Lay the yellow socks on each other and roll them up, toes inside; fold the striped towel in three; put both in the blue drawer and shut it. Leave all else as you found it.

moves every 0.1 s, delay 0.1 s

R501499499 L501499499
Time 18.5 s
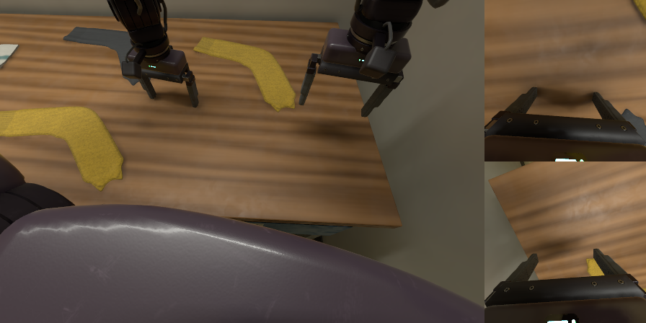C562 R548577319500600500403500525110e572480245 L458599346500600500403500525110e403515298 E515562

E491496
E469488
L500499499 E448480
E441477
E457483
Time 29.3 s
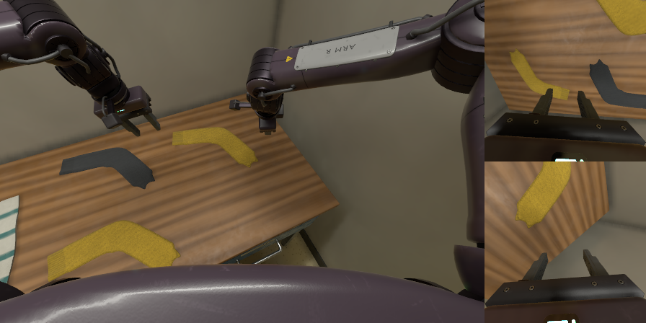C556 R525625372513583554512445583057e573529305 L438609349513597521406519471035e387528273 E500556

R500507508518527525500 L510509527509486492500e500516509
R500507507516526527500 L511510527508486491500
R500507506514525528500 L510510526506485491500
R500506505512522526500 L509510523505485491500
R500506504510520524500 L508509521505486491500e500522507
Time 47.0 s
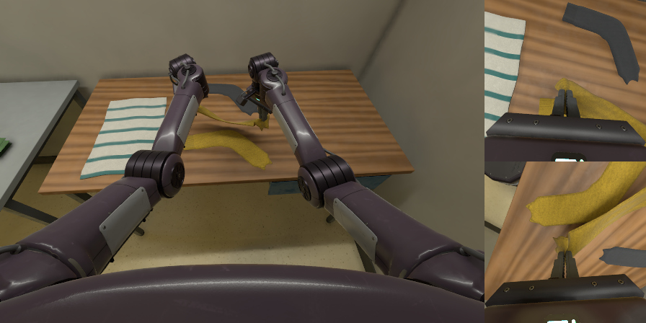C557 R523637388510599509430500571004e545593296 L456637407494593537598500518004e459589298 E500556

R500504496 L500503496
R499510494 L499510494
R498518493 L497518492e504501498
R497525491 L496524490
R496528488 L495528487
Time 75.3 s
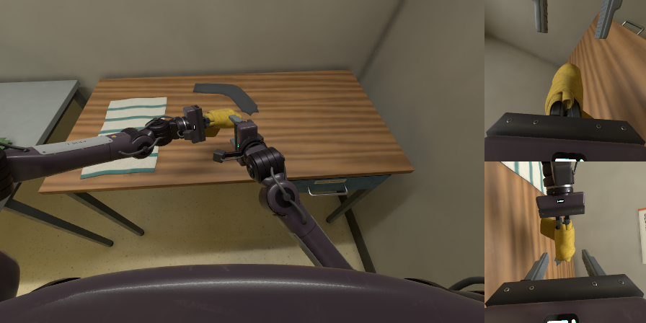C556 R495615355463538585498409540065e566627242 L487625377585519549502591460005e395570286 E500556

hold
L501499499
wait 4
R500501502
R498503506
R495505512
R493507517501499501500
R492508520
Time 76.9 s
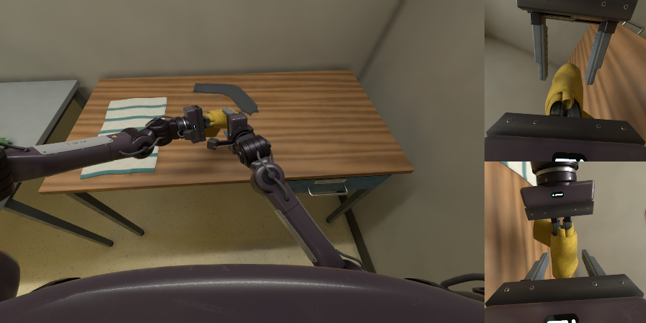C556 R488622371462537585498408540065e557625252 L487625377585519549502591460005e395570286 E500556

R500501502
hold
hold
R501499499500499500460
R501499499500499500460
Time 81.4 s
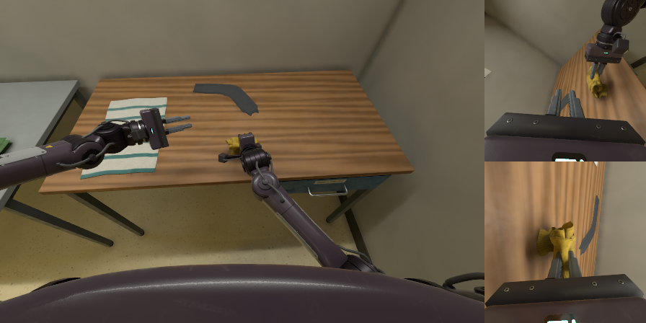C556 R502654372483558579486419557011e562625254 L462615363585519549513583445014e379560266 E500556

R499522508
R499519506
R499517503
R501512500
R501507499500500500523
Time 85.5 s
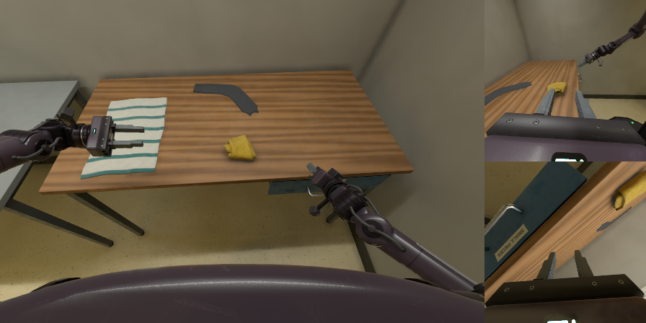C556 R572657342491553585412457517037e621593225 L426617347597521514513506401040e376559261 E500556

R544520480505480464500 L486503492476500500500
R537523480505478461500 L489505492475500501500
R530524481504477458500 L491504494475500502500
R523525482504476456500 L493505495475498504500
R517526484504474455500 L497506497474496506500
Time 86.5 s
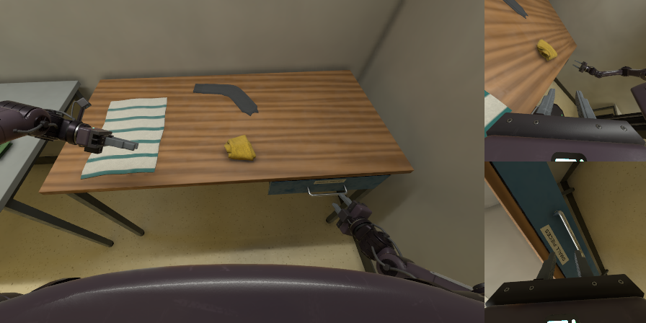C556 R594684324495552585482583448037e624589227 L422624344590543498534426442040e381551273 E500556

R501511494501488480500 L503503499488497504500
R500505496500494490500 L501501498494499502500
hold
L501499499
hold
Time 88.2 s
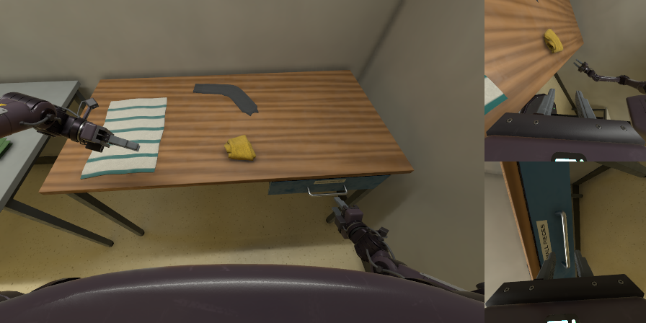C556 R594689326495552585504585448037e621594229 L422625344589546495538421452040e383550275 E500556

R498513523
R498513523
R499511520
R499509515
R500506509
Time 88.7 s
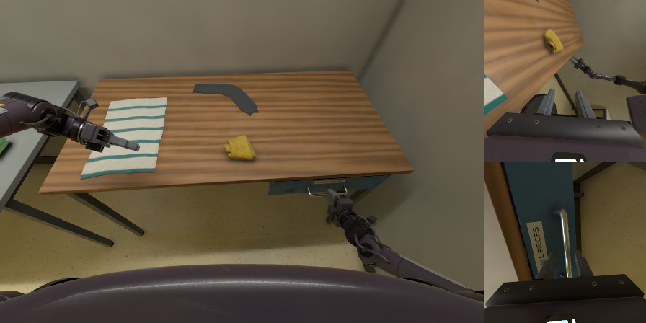C556 R593696338495552585504585448037e615603234 L422625344589546495538421452040e383550275 E500556

R500503504
R500501501
hold
hold
R500499499501500500463
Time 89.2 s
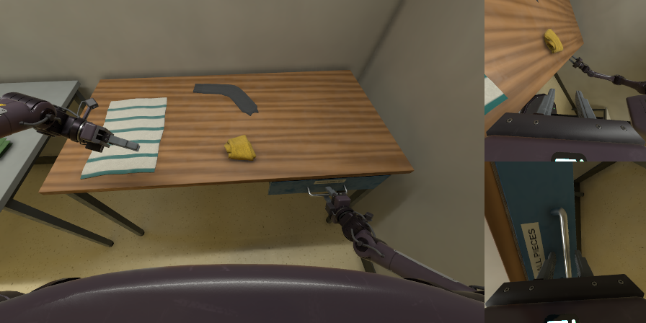C556 R593698340495552585504585448037e614604235 L422625344589546495538421452040e383550275 E500556

hold
hold
hold
hold
hold
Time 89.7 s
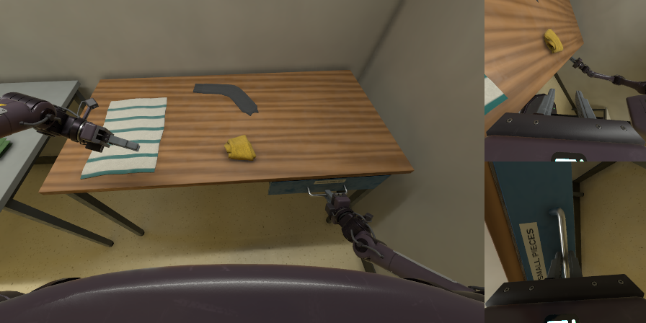C556 R593698340495552585504585448012e613604235 L422625344589546495538421452040e383550275 E500556

hold
hold
R501497494 L505499500496497503500
R502497484 L511499502490493507500
R502497469 L519499505483488512500
R503497457 L525499507478483516500
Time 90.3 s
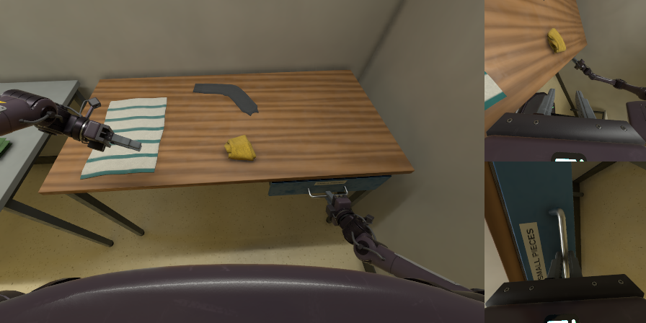C557 R593698335495552585504585448012e615602231 L425625345585552496547419464040e382549273 E500556

R504497451 L529501508475479519500
R504497450e510486484 L530503508475476520500
R504497451 L530505509476474520500
R504497451 L530507511477472520500
R504498451 L530510511480471519500
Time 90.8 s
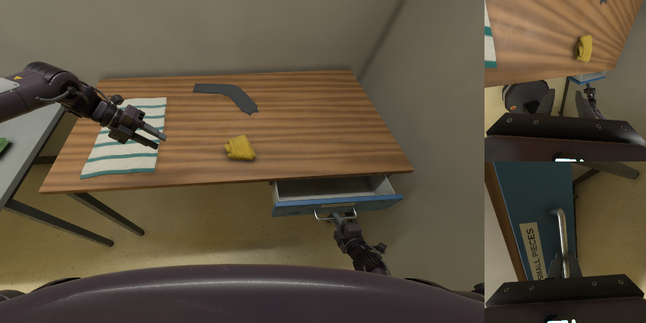C556 R595698309495552585504585448012e619594221 L442627351562578498575440527040e386547280 E500556

R504498450 L530513510483469519500
R504498450 L530515509485468519500e530498531
R504498449 L530518509487467519500
R504498449 L530520510489465519500
R504498449 L529522510492465519500
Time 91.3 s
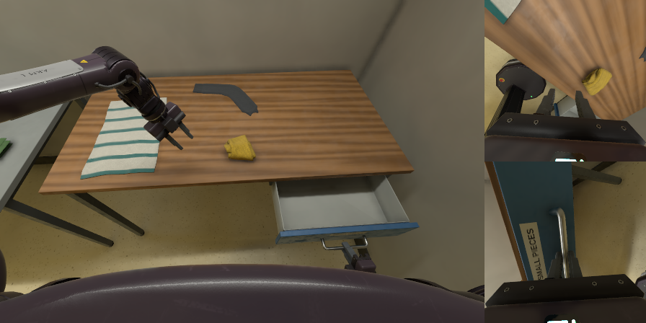C556 R596698282495552585504586448012e619591212 L458636358530595500555483582040e404548297 E500556

R504498451 L527522509495467518500
R504498455 L525521507497470516500
R503498465 L519516505498477512500
R502498477500501500528 L511510503499485507500e533501511
R502498488 L504504501500493503500e517498505
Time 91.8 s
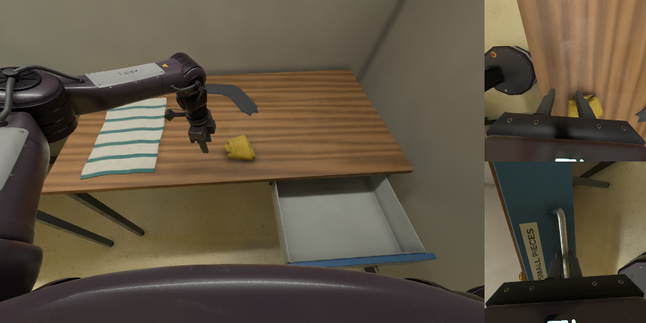C556 R598698261494551586504586449012e616590206 L471646362503600500509500600040e425553307 E500556

L500500500501498501500
hold
hold
R499501498
hold
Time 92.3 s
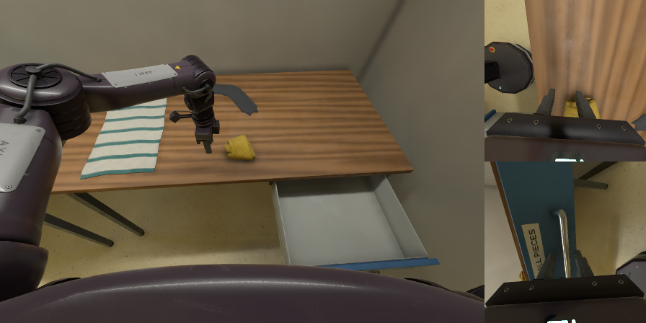C556 R598698258495551586504586449040e616590205 L473648363500600501502499600040e429553309 E500556

R499498495
R500493491
R500485487
R500476486
R500465491
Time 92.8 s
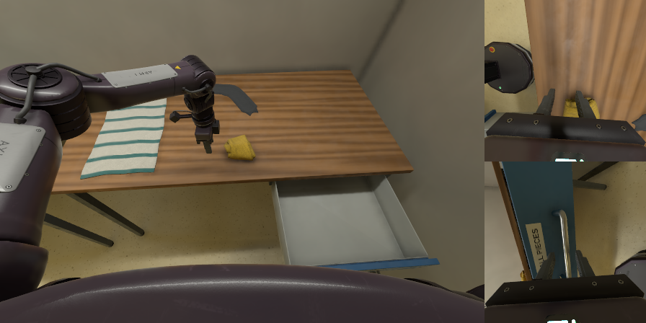C556 R599693254495552585503586448040e619585205 L473648363500600501503499600040e429553309 E500556

R499457498
R494456506499499498500
R488459513497498496500
R479468519495497493500
R471476524494496490500
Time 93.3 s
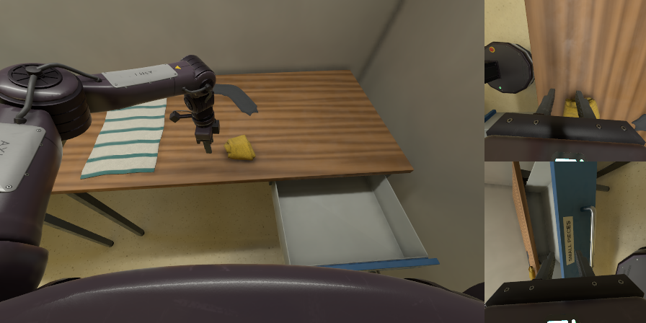C556 R595672257496555583508583445040e629568216 L473648363500600501503499600040e429553309 E500556

R467480528493496489500
R465482530492495488500
R465484531491495489500
R466485532490496492500
R467486534490497494500
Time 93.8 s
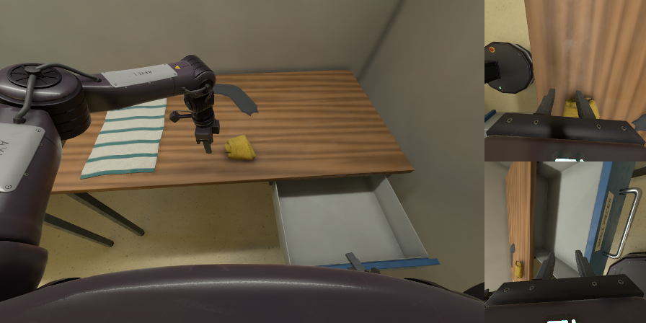C556 R577662273502568573529569434040e631567222 L473648363500600501503499600040e429553309 E500556

R468487535490498495500
R469487535490498496500e491529498
R470487535490498497500
R470489536490500498500
R471491536490501500500
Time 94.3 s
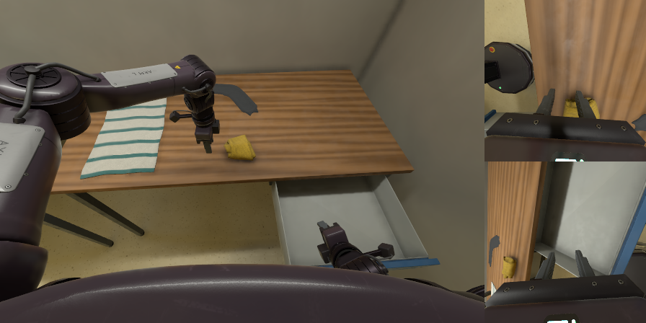C556 R560655294506581559537553423040e624585220 L473647363500600501503499600040e429552309 E500556

R476492533491502501500
R484493528492503501500
R484495526492504502500
R480495531491505503500e427554515
R476494539490505503500e428547537
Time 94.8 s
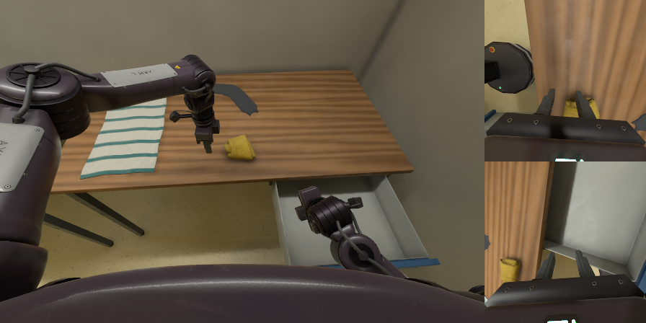C556 R551652310507589545532541415040e602610215 L473647363500600501503499600040e429552309 E500556

R475494542489505504500e437534552
R476494543489506504500e447520560
R477494542489508504500
R479495542490509504500
R480495543490510504500
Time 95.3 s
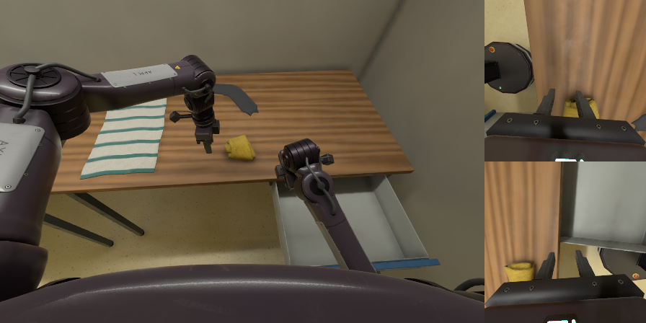C556 R538649333506597525519523405040e570626241 L473648362500600501503499600040e429552308 E500556

R481495543490510504500
R481495541490509504500
R483496537491508504500
R488496527494507503500
R493497517497505501500
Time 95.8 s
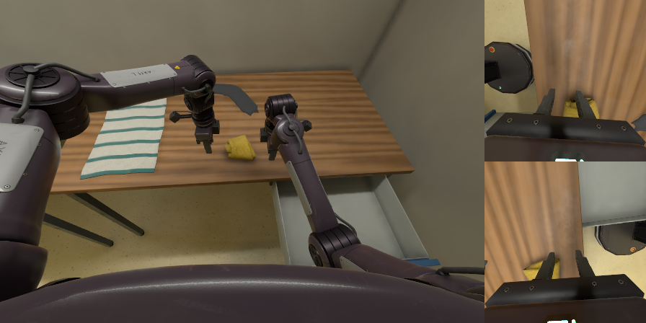C557 R528647356501600504501504400040e552618271 L473648362500600501503499600040e429552308 E500556

R497499507499502500500
hold
hold
hold
hold
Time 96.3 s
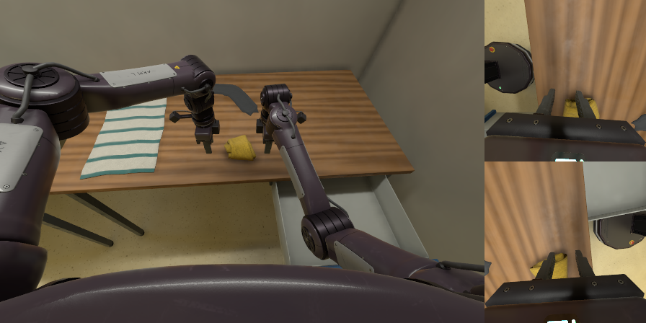C556 R525647361500600500497500400040e549614276 L473648362500600501503499600040e429552308 E500556

hold
R501499499 B500502500
B502507501
B504515503
R498499500500500500500 B506524504
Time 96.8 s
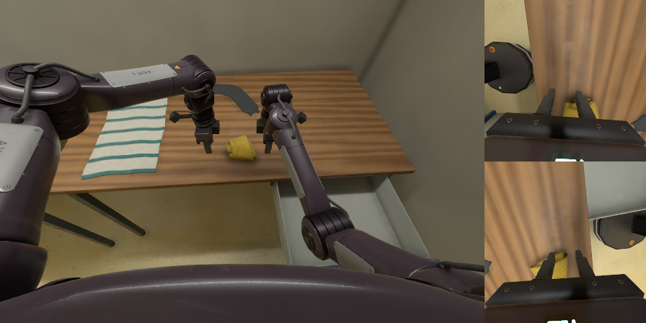C556 R525647362500600501497501400040e548614277 L472647362499600501503499600040e427552308 E500556

B508531505
B510538506
B511544507
B512550508
B513554508
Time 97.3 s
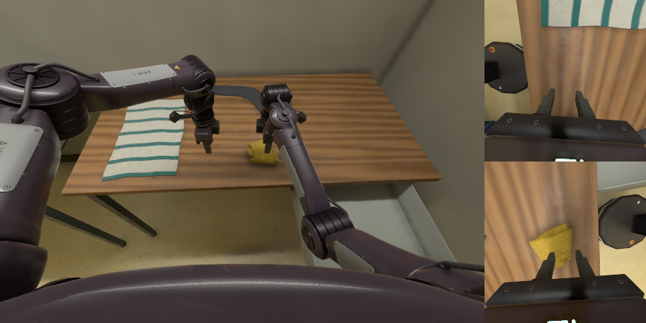C556 R525647361500600500497500400040e548614276 L473648362500600501502499600040e428552308 E500556

B514558509
B515560510
B516562510
B516563510
B515563510
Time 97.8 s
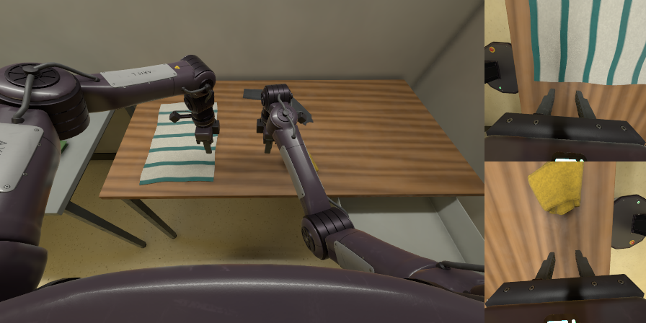C557 R525647361500600500497500400040e549614276 L473648362500600501503499600040e429552308 E500556

B515561510
B514558509
B513555508
B513550508
B512545507
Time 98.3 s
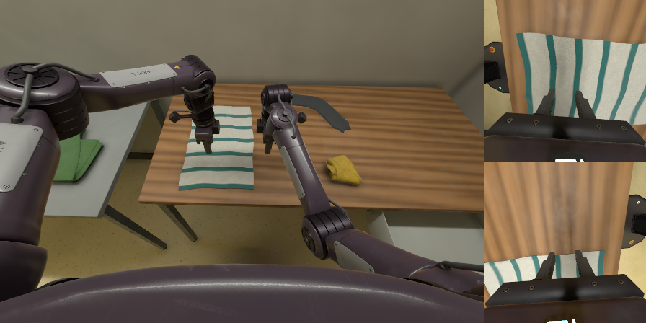C557 R526646361500600500497500400040e553614275 L473648362500600501503499600040e432552307 E500556

B510539506
B508532505
B506525504
B504518503
B502510502
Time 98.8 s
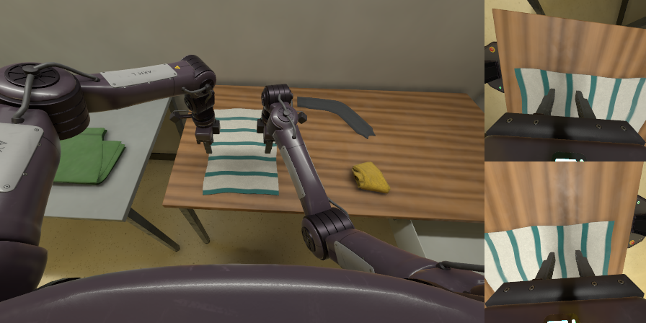C557 R526646361500600500497500400040e550614276 L474648362500600501503499600040e430552308 E500556

hold
hold
hold
hold
hold
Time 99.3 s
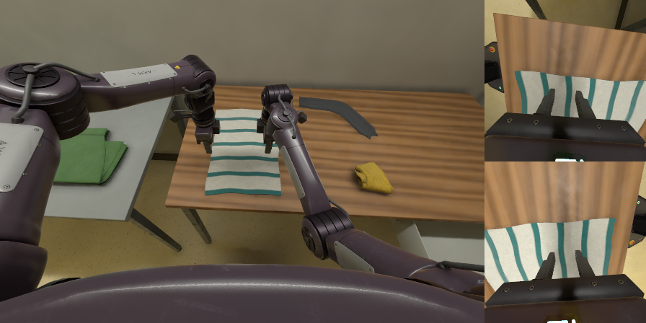C556 R525646361500600500497500400040e549614276 L473647362500600501503499600040e428552308 E500556

hold
hold
hold
hold
R502504499 L502503499
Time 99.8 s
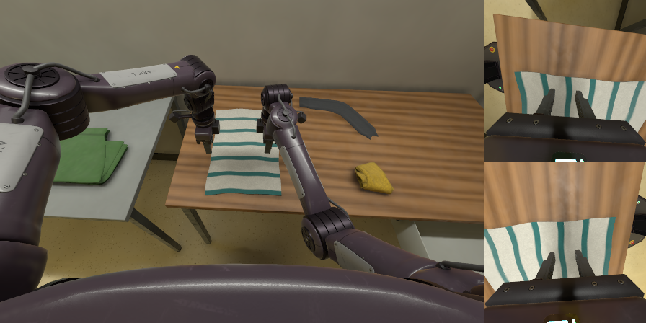C556 R525646361500600500497500400040e549614276 L473648362500600501503499600040e429552308 E500556

R503509499 L503509499
R505517499 L505516500
R507523500 L507522501
R508529500 L508527501
R508531500 L509529501
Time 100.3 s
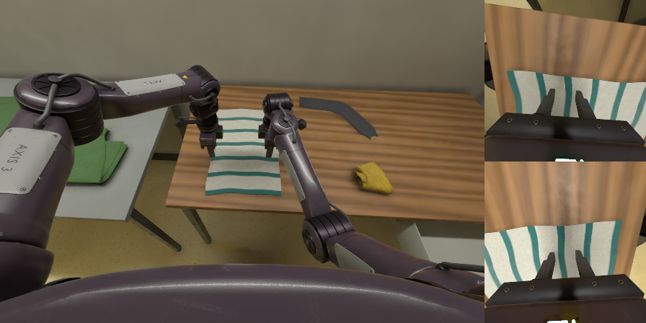C556 R528657362500600500497500400040e550615274 L476658363500600500503500600040e434558309 E500556

R507529500 L508528501
R506525500 L506524500500501500500
R504520499 L504519500
R502514499 L502513499
R501509499 L501508498
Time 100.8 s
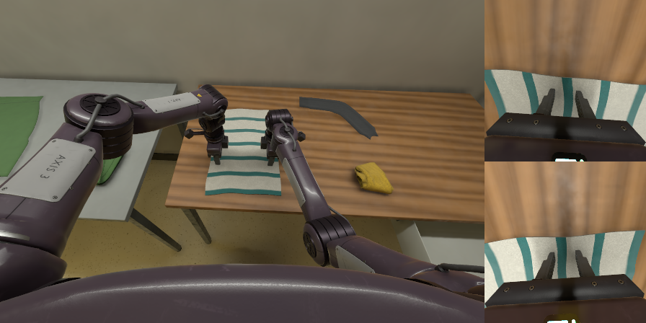C556 R531670362500600500497500400040e550616273 L479671364500600500503500600040e442567308 E500556

R500504499 L500504499
R500504499
hold
hold
R500503499499500500490 L500504498500500500490
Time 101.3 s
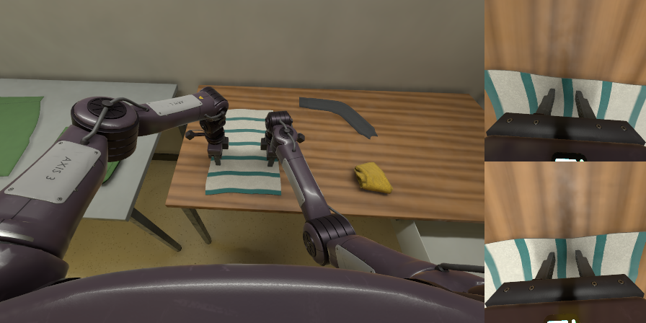C556 R531671363500600501497501400040e550616274 L479671365500600500503500600040e443567309 E500556

R500503499499500500490 L500504498500500500490
R500504499500500500490 L500504498500499500490
R500503499500500500490
R501503498500500500490 L500504498500500500490
R501504498500500500490 L500504498500500500490
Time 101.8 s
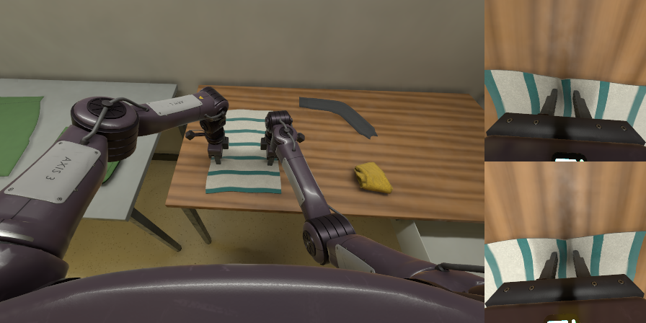C556 R531671363500600501497501400021e550616274 L479671365500600501503499600021e443567309 E500556

R501503498499500500490 L499504498500500500490
R501503498499500500490 L499504498500500500490
R500504498500500500494 L499504498499500500490
R500504498500500500495
R501504498 L500504498500500500500
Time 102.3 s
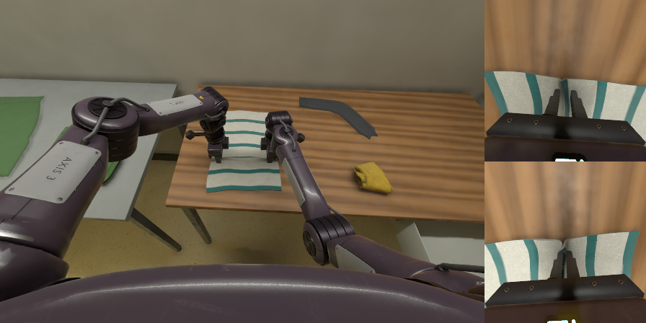C556 R531671363499600501497501400005e550616274 L479671365500600500503500600012e444567309 E500556

L500504497500500500494
L500504497500500500494
R501504498499500499490 L499504498
hold
hold
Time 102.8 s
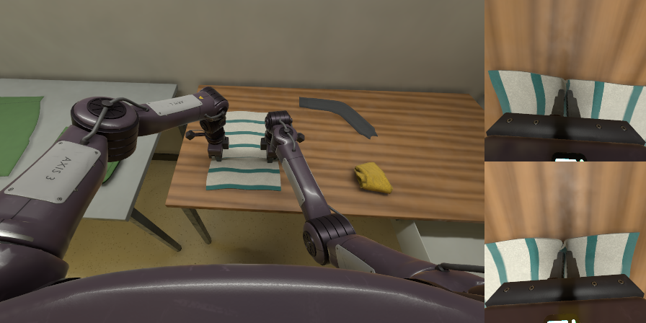C556 R531671363500600501497501400006e550616275 L479671365500600500503500600005e443567309 E500556

L499504498500500500490
hold
hold
hold
R501501498 L499501498
R501497498 L499497498
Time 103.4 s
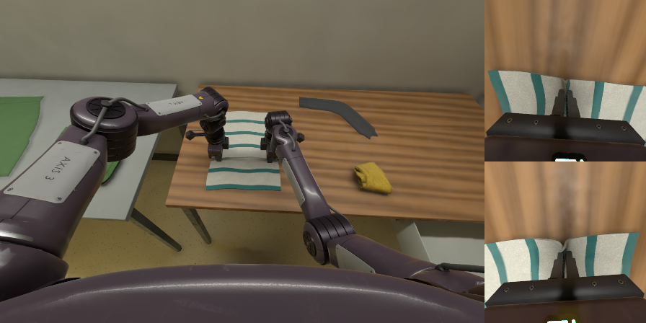C556 R531671363500600501498501400004e550616274 L479671365500600501503499600004e443567309 E500556

R500488497501501500500 L499487498501500500500
R500476496503501500500 L499475496503500500500
R500465494507500500500 L499464494507500500500e473477500
R500457493511500500500 L499457492511500500500e467472497
R501454491514500500500 L499454491514500500500
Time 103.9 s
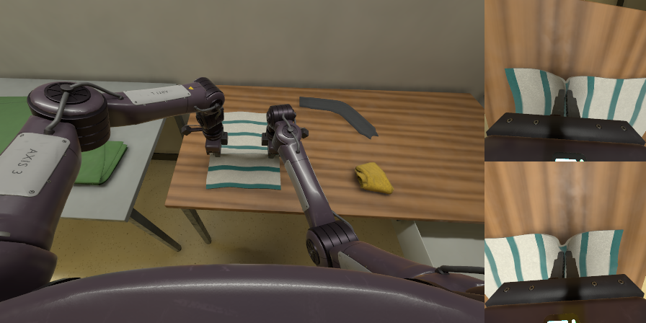C557 R531659361500600508497508400004e552618270 L479658363500600508503492600004e434560308 E500556

R500452491515500499500 L500453491516500499500
R500452491516500499500 L501452491516500499500
R501452491517500499500 L500451491516500500500
R501451491518500500500 L500451490517500500500e480478489
R501451491517500500500 L501451490518500499500e483478489
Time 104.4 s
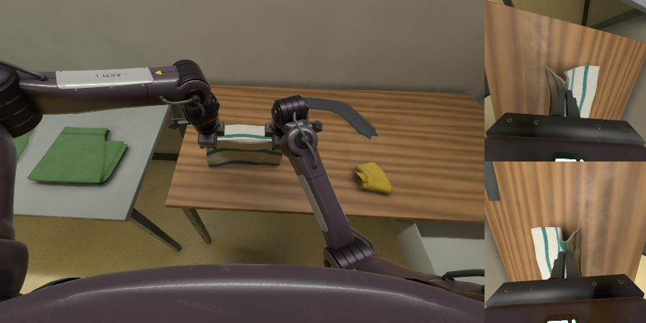C556 R531629356501591541497541409004e564622261 L479629358502591541503459591004e413544301 E500556

R500451491517500499500e528495504 L500451491517499500500e487479490
R500452491516500499500e529493508 L499452491516499500500e490481491
R501455493514500500500 L500456492514500500500e492482491
R500460494512500500500 L501460494512500500500e496482493
R500466496508500500500 L500466496508500500500e501478493
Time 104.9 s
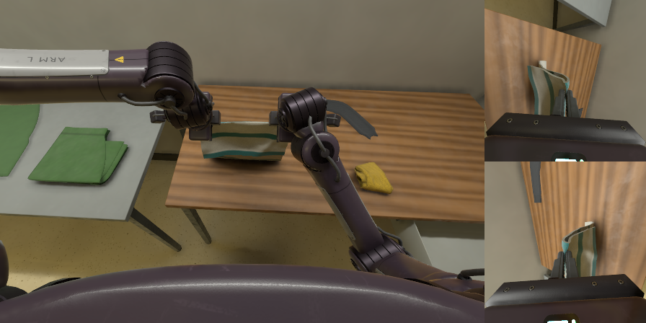C556 R530604352502576565498565424004e577619265 L479604354502576565502435576004e407533296 E500556

R501473498505500500500 L500473498505500500500e502476492
R500480499503500500500 L500481499503500500500e503480493
R500487499 L500487499e503485495
R500492499502500500500 L500492499501500500500e502491497
hold
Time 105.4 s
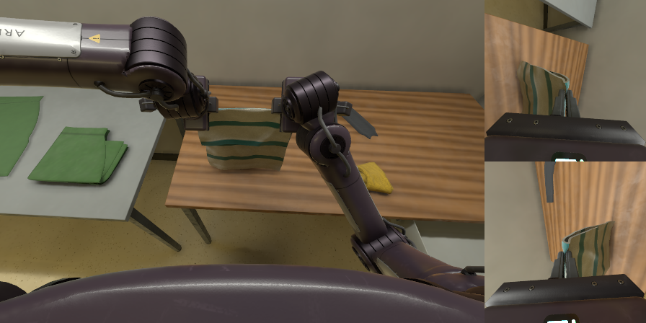C556 R530595352501573569498569427004e577617269 L479594354502573569502431573004e408522292 E500556

hold
hold
hold
hold
hold
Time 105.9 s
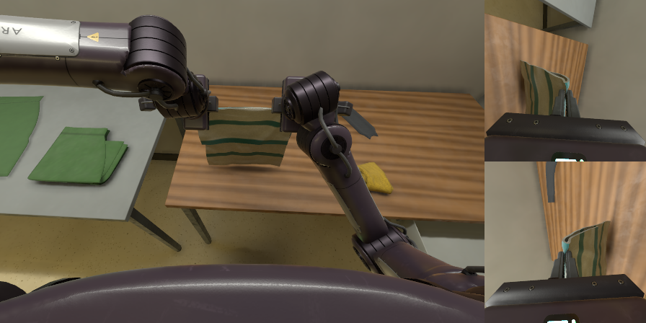C556 R531594352502572569498569428004e577617269 L479594354502573569502431573004e408522292 E500556

hold
hold
hold
hold
hold
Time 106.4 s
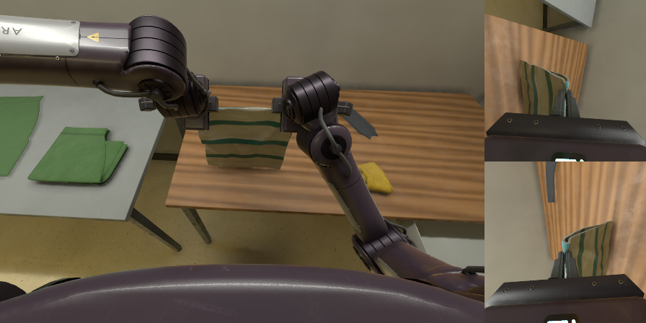C556 R531594352502572569498569428004e577617269 L479594354502573569502431573004e408522292 E500556

hold
hold
hold
hold
hold
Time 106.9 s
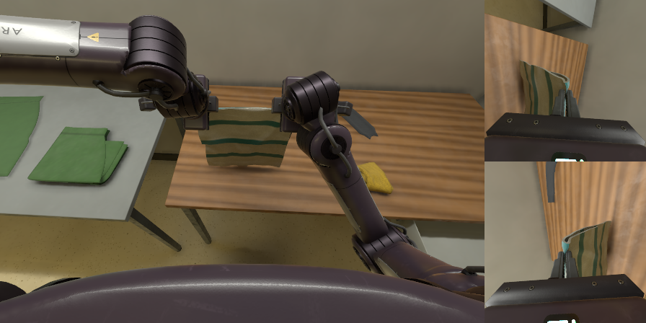C556 R531594352502572569498569428004e577617269 L479594354502573569502431573004e408522292 E500556

hold
hold
hold
hold
hold
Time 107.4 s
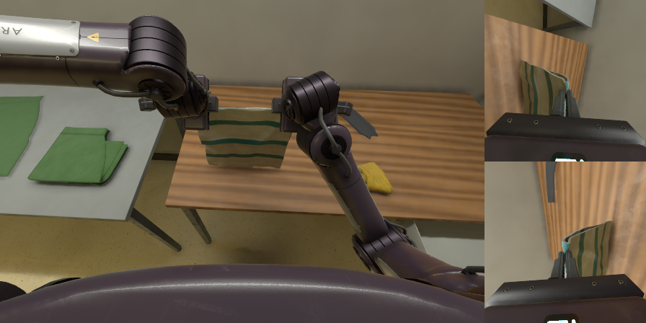C556 R531594352502572569498569428004e577617269 L479594354502573569502431573004e408522292 E500556

hold
hold
hold
hold
hold
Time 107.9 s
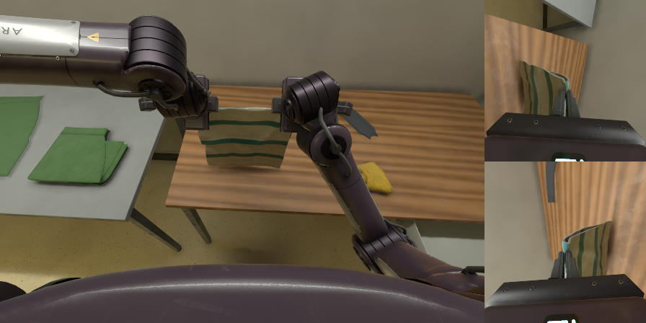C556 R531594352502572569498569428004e577617269 L479594354502573569502431573004e408522292 E500556

hold
hold
hold
hold
hold
R501503500 L500503500
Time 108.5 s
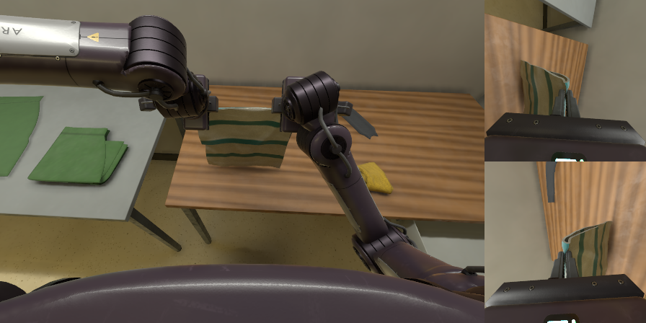C556 R531594352502572569498569428004e577617269 L479594354502573569502431573004e408522292 E500556

R501508502500501499500 L500507502
R500514506 L500514505
R500519510499500500500 L500520509500500500500
R501525516497500500500 L500524516498500500500
R501527521496500500500 L501526521496500500500
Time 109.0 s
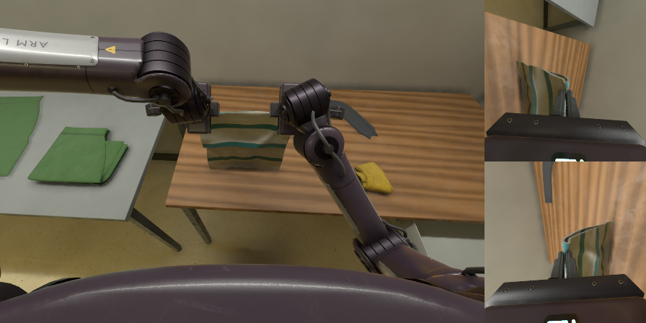C556 R531602356502574567498567426004e578617268 L479602358502573568502432573004e409526295 E500556

R501528525495500500500 L501528525495500500500
R501528527494500500500 L501529527494500501500e514513512
R502528527493500500500 L501528528493500500500e516512512
R502527527493500500500 L501527528493500500500
R502527528493500500500 L501528528493500500500
